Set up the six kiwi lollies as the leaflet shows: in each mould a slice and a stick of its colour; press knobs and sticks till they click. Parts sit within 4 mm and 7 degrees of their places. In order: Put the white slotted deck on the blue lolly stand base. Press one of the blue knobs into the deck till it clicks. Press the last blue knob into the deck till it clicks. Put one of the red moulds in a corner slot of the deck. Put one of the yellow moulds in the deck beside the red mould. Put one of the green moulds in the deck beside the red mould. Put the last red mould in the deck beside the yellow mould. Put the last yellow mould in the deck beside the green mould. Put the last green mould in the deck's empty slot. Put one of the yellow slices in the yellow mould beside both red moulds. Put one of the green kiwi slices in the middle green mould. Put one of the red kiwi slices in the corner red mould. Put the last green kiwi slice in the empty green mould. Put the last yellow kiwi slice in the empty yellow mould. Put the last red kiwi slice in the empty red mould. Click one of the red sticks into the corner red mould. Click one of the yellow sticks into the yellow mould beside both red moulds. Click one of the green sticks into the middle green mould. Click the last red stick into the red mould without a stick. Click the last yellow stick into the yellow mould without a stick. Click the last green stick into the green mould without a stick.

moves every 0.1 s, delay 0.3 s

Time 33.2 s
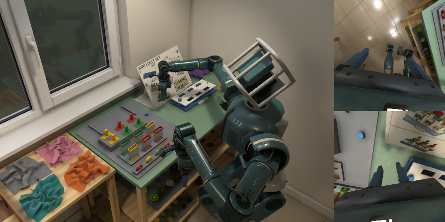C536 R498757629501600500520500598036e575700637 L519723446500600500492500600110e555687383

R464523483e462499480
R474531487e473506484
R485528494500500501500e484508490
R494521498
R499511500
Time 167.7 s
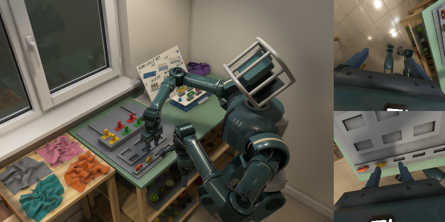C536 R485763522500600501566499575049e518695590 L519723446500600500492500600110e555687383

hold
hold
hold
hold
R499510501
R499521501
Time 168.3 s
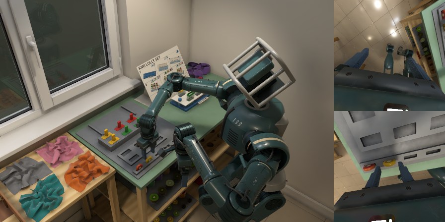C536 R482766517500600500566500576049e515698582 L519723446500600500492500600110e555687383

R500523500
R500518500
R500510500
hold
hold
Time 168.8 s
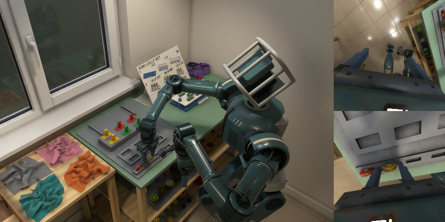C536 R481774517500600500565500576049e515701581 L519723446500600500492500600110e555687383

R500500500500500501493
hold
R500500500500500500500
hold
hold
hold
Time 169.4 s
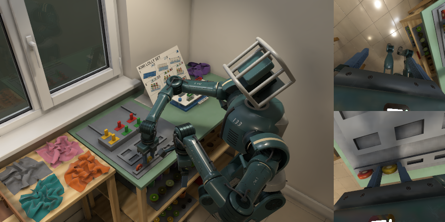C536 R481776517499600500565500576042e515702581 L519723446500600500492500600110e555687383

hold
R500500500500500500497
hold
R500501500
R500502500
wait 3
R500491500
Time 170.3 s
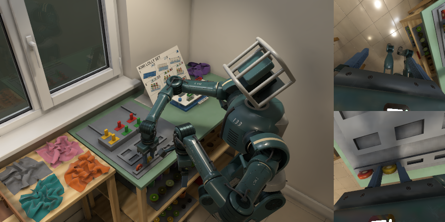C536 R481776517500600500565500576039e515703581 L519723446500600500492500600110e555687383

R500481501
R501477505
R504480511
R508486523
R512491534
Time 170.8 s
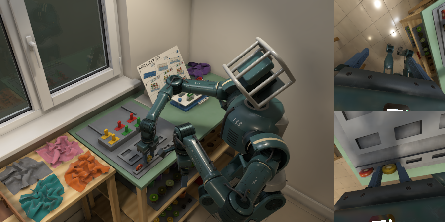C536 R481772517500600500565500576039e515701582 L519723446500600500492500600110e555687383

R515493544
R516493549e524492544
R517494552e529493545
R518494552500501499500e533496544
R518494551e534499539
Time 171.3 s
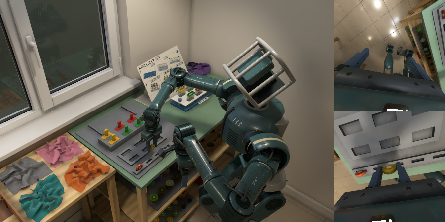C536 R486765531499600500565501576039e521697596 L519723446500600500492500600110e555687383

R517494551e538499538
R517494551
R517494552
R517494552
R518494551501501500500
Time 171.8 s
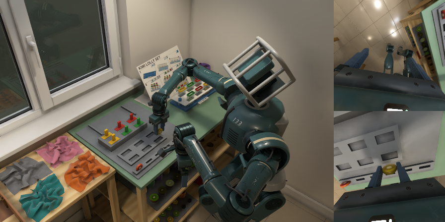C536 R496762559500600499566501575039e539695619 L519723446500600500492500600110e555686383

R518493551
R517493551
R517494551
R517494551
R517493552
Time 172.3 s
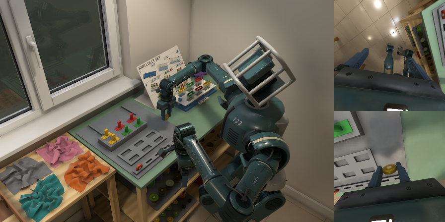C536 R505758586500600500567500574039e563697633 L519723446500600500492500600110e555686383

R518493552e538509503
R518494551500501500500e534510501
R518494551e530509500
R517494551e526507499
R517494551e521508498
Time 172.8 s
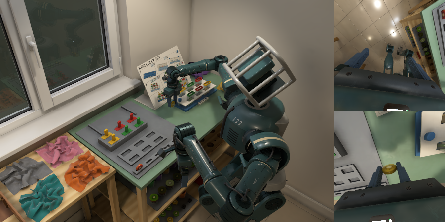C536 R515755614500600500567500574039e585701638 L519723446500600500492500600110e555686383

R517493551
R518494550
R517495548501501500500
R514497542
R509503528
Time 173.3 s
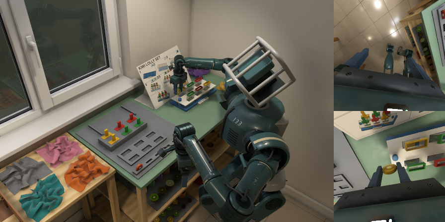C536 R524751641500600499567501574039e598705638 L519723446499600500492500600110e555686383

R505509514
R502508505
hold
hold
hold
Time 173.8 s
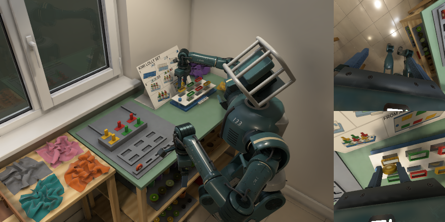C536 R530752659500600499568501573039e601705637 L519723446500600500492500600110e555686383

hold
R500502501
R500504502
R500508502500499500500
R500511501
R500512500
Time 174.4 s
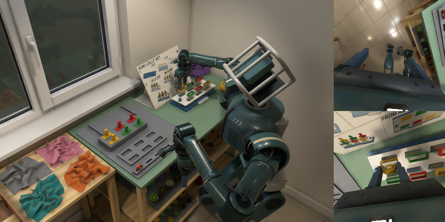C536 R531753660500600500568500573039e601705637 L519723446500600500492500600110e555686383

R500510500
hold
R500502500
hold
hold
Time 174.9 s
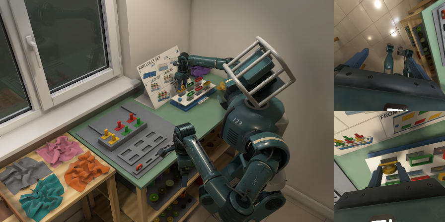C536 R531758660500600500567500574039e602705637 L519723446500600500492500600110e555686383

R500500500
hold
hold
hold
R500501500500500500505
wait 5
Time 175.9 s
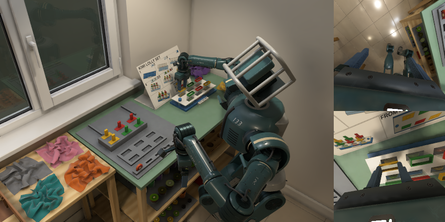C536 R530758660500600500567500574044e601704637 L519723446500600500492500600110e555686383

R500498500500500500505
R501492498
R504488495502500502500
R507490490505500506500
R509494487506500508500
R510496485507500508500
R510497486506500507500
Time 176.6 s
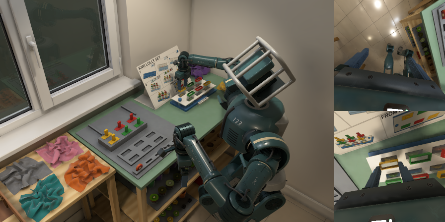C536 R531755659499600501567500574049e603705637 L519723446500600500492500600110e555686383

R507497490504500505500
R504498495503500503500
R502500498
hold
hold
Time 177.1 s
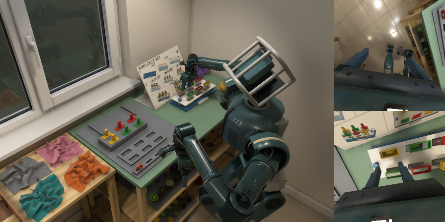C536 R536753652486598512567500574049e617707633 L519723446500600500492500600110e555686383

R494501486499500499500e494502502
R487502471e489501504
R481503459499500499500e482499506
R478504452498500498500
R477503450
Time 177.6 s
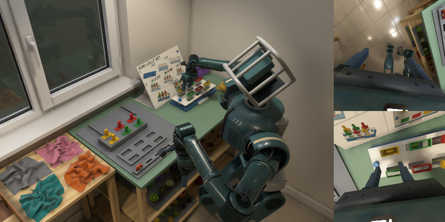C536 R536753650485598513567500574049e617708633 L519723446500600500492500600110e555686383

R477504449498500498500
R477504449
R477504449498499499500
R478504449498499499500
R477503449498500498500
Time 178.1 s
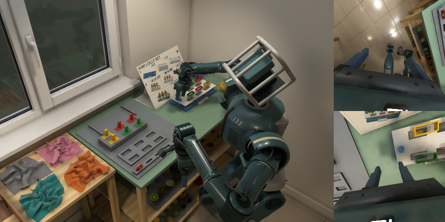C536 R524754625488599511568500574049e603705637 L519723446500600500492500600110e555686383

R477503449
R477503450498499499500
R477503450498499499500
R477504449498500499500e446490481
R477504449498500498500e446488476
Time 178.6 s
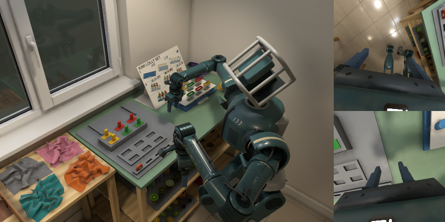C536 R512756598491599509567499574049e577699637 L519723446500600500492500600110e555686383

R477503450
R478503449499499499500
R478503449498499499500
R477503449498500499500
R478504450498500499500
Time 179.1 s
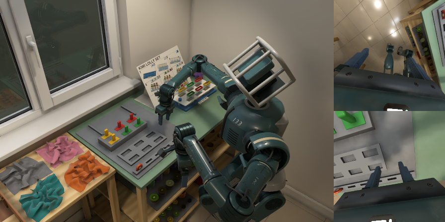C536 R500758571494600506567500575049e549694626 L519723446500600500492500600110e555686383

R478503449498500499500
R478503450498499499500
R477503449498499499500e473501455
R477504449e476501452
R477504450499500499500
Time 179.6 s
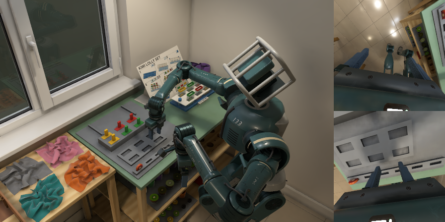C536 R488760544496600504566500575049e527694606 L519723446499600500492500600110e555686383

R478503451498500499500
R479504454498500499500
R482505459
R487509472499499500500
R493512486
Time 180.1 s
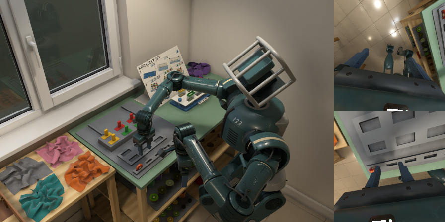C536 R476762517499600501566500575049e514696579 L519723446500600500492500600110e555686383

R496508497
R499503500
hold
hold
hold
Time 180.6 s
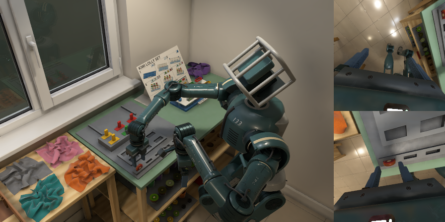C536 R470766504500600500565500576049e512700564 L519723446500600500492500600110e555686383

R499511500
R499521500
R500524500
R500518500
R500510500
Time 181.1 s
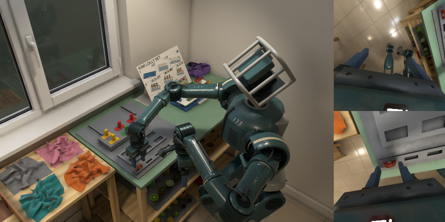C536 R470769504500600500565500576049e512701564 L519723446500600500492500600110e555686383

hold
hold
R500500501500501500493
hold
R500500500500500500500
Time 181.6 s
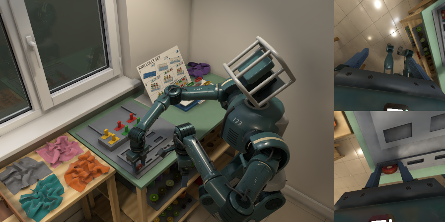C536 R470776504500600500565500576049e512705563 L519723446500600500492500600110e555686383

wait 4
R500500500500500500497
hold
R500501500
hold
R500502500
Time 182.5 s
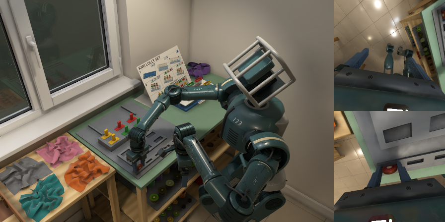C536 R470776504500600500565500576041e512705563 L519723446500600500492500600110e555686383

hold
hold
hold
R500490500
R501480501
R503476505
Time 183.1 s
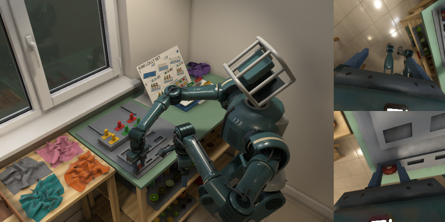C536 R470776504500600500566500576039e512705563 L519723446500600500492500600110e555686383

R506480512
R513486524
R519491535
R524495544
R526495548
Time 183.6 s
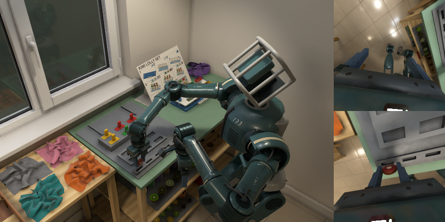C536 R471768506500600500566500576039e512701567 L519723446500600500492500600110e555686383

R527495550
R528495550e524493549
R528495550500501499500e528493547
R527494550
R527495550
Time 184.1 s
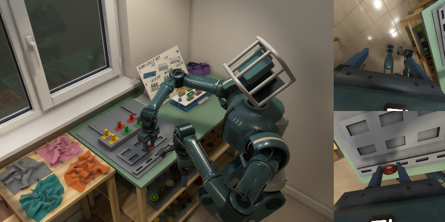C536 R484764529499600500566501576039e520697594 L519723446500600500492500600110e555686383

R527495550
R527495550
R528494550
R527494550
R527495550
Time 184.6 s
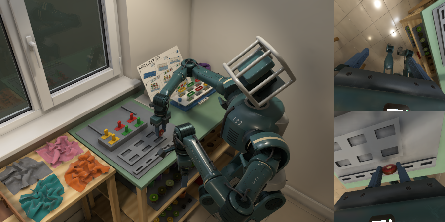C536 R498761555499600499566501575039e538695618 L519723446500600500492500600110e555686383

R527495550501501500500
R527494550
R527494550
R528495550e556510506
R527495549e553513501
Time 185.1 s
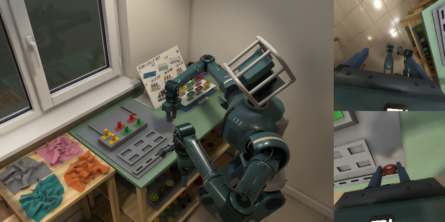C536 R513758582499600499567501575039e566698635 L519723446500600500492500600110e556686383

R527494549
R527494549
R528495550
R527495550e537509491
R527494550e532510490
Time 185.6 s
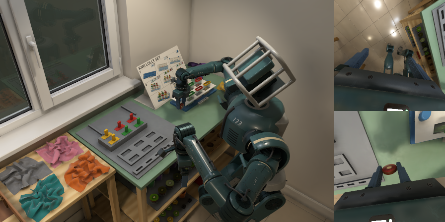C536 R528755608499600499567501574039e597703638 L519723446500600500492500600110e555686383

R527494549501501500500
R527495549
R527495549
R527495549e516491494
R526496547e511490496
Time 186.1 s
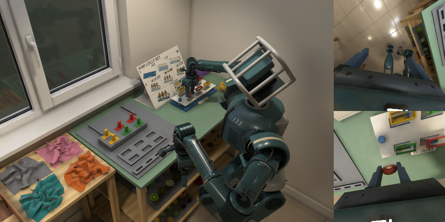C536 R542752635499600500567501574039e616708633 L519722446500600500492500600110e555686383

R523498542e507496497
R515504528
R507510515
R502508505
R500503501
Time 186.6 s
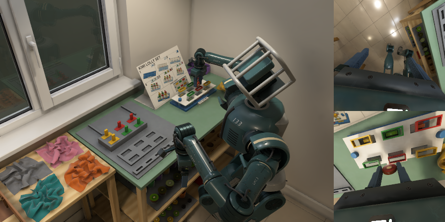C536 R556750660500600500568500574039e624705630 L519723446500600500492500600110e555686383

hold
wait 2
R501502500
R501504501
R501508501
R501511500
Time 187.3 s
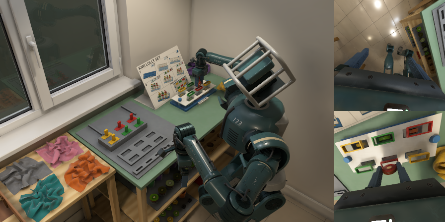C536 R558753664500600500568500574039e624705630 L519723446500600500492500600110e555686383

R501512500
R500510500
hold
R500503500
hold
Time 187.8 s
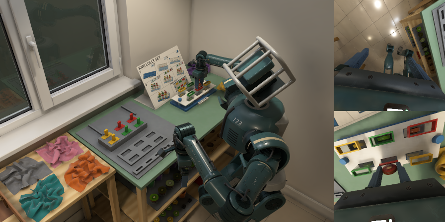C536 R559757664500600500567500574039e625705630 L519723446500600500492500600110e555686383

hold
R500501500
hold
hold
hold
R500500500
hold
hold
hold
R500500500500500500505
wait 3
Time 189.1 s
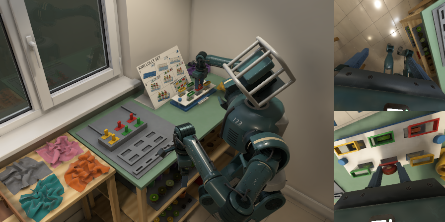C536 R559758664500600500567500574039e625705630 L519723446500600500492500600110e555686383

hold
hold
R500499500500500500505
R501494499
R503489496501500502500
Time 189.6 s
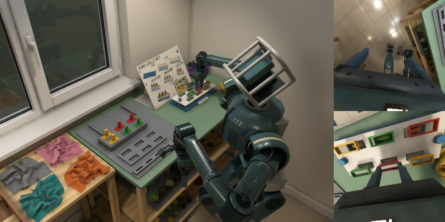C536 R559758664500600500567500574044e625705630 L519723446500600500492500600110e555686383

R506490491504500505500
R509493488506500507500
R511496486507500507500
R510496486507500507500
R508497489505500506500e519508484
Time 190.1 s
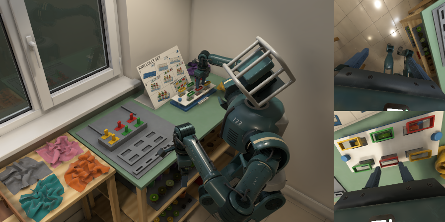C536 R560754661495600504567500574049e629705628 L519723446500600500492500600110e555686383

R505498493503500504500e512508489
hold
hold
hold
hold
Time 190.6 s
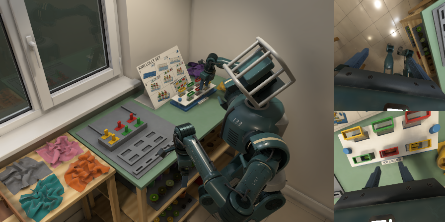C536 R565752656485598514568500574049e640709619 L519723446500600500492500600110e555686383

hold
hold
R497502504498500497519
R493504509495500495500
R490505512494500494500
